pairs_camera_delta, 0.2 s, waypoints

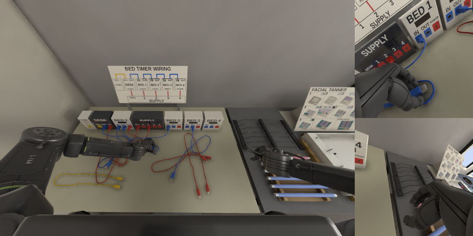R 380 188 586, -10 55 83, 71 -55 45, 27, tips 13 19 104, 17 59 105, 3 59 105, -11 59 102, -23 62 91. L -155 188 740, 14 63 76, 1 77 -64, 23, tips 13 -22 104, 18 -57 106, 3 -57 105, -11 -57 102, -23 -59 92. Base. Head 0 50. Camera 704, 0 -64 -77

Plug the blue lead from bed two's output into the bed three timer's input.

R: position x=+0 y=+0 z=+0 grip=+1 thumb thumb_x=+0 thumb_y=+0 thumb_z=+0 index index_x=+0 index_y=+1 index_z=+0 middle middle_x=+0 middle_y=+0 middle_z=+0 ring ring_x=+0 ring_y=+0 ring_z=+0 little little_x=+0 little_y=-1 little_z=+0 | L: position x=-3 y=+0 z=+0 grip=+1 thumb thumb_x=+0 thumb_y=+0 thumb_z=+0 index index_x=+0 index_y=+1 index_z=+0 middle middle_x=+0 middle_y=+0 middle_z=+0 ring ring_x=+0 ring_y=+0 ring_z=+0 little little_x=+0 little_y=+0 little_z=+0 | base forward=+0 left=+0 turn_left=+0.0 | head pan=-0.1 tilt=+0.0
